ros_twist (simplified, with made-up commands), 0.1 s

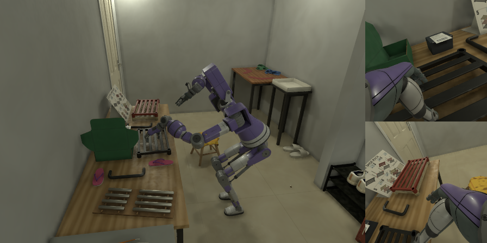R 477 -238 235, 74 26 -62, 4 -93 -35, 96, tips 15 -12 123, 21 106 124, 4 106 125, -13 107 122. L 697 -1 41, 3 -29 -96, -100 -7 -1, 71, tips 15 -4 124, 21 -90 125, 4 -90 125, -12 -91 122. Base. Camera 617 1612 955, -9 -90 -43, -99 10 -1

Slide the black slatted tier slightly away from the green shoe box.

right_twist: {linear: {x: 0.000, y: 0.000, z: 0.000}, angular: {x: 0.00, y: 0.00, z: 0.00}}
right_gripper: {position: 0.096}
right_thumb: {thumb_x: 0.000, thumb_y: 0.000, thumb_z: 0.000}
right_index: {index_x: 0.000, index_y: 0.000, index_z: 0.000}
right_middle: {middle_x: 0.000, middle_y: 0.000, middle_z: 0.000}
right_ring: {ring_x: 0.000, ring_y: 0.000, ring_z: 0.000}
left_twist: {linear: {x: 0.000, y: 0.000, z: 0.000}, angular: {x: 0.00, y: 0.00, z: 0.00}}
left_gripper: {position: 0.061}
left_thumb: {thumb_x: 0.000, thumb_y: 0.000, thumb_z: 0.000}
left_index: {index_x: 0.000, index_y: 0.000, index_z: 0.000}
left_middle: {middle_x: 0.000, middle_y: 0.000, middle_z: 0.000}
left_ring: {ring_x: 0.000, ring_y: 0.000, ring_z: 0.000}
cmd_vel: {linear: {x: 0.000, y: 0.000}, angular: {z: 0.00}}
